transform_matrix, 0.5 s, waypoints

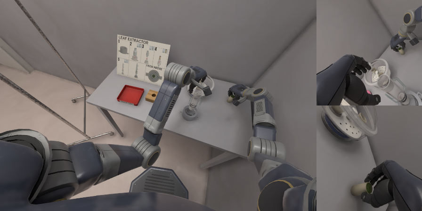R 681 -424 61, 25 -22 -94, 87 48 12, 24, tips 15 24 125, 21 62 127, 4 64 126, -12 56 122, -28 59 110. L 538 -122 275, 24 -16 -96, -77 57 -29, 67, tips 15 -5 125, 21 -88 126, 4 -87 126, -12 -88 121, -28 -89 109. Base. Camera 104 7 704, 56 8 -83, 14 -99 0
right matrix: -0.426 0.869 0.254 0.681 0.849 0.480 -0.221 -0.424 -0.314 0.121 -0.942 0.061; gripper: 0.024; thumb: 0.015 0.024 0.125; index: 0.021 0.062 0.127; middle: 0.004 0.064 0.126; ring: -0.012 0.056 0.122; little: -0.028 0.059 0.110
left matrix: -0.595 -0.766 0.244 0.538 -0.803 0.575 -0.157 -0.122 -0.020 -0.289 -0.957 0.275; gripper: 0.067; thumb: 0.015 -0.005 0.125; index: 0.021 -0.088 0.126; middle: 0.004 -0.087 0.126; ring: -0.012 -0.088 0.121; little: -0.028 -0.089 0.109
base: 0.000 0.000 0.000

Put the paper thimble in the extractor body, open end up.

right matrix: -0.433 0.864 0.258 0.681 0.844 0.489 -0.222 -0.423 -0.318 0.122 -0.940 0.080; gripper: 0.009; thumb: 0.016 0.031 0.124; index: 0.020 0.055 0.125; middle: 0.004 0.063 0.126; ring: -0.012 0.055 0.122; little: -0.027 0.057 0.109
left matrix: -0.719 -0.629 0.296 0.588 -0.677 0.730 -0.092 -0.028 -0.158 -0.267 -0.951 0.264; gripper: 0.068; thumb: 0.015 -0.005 0.124; middle: 0.004 -0.088 0.126; ring: -0.012 -0.088 0.122; little: -0.028 -0.091 0.109
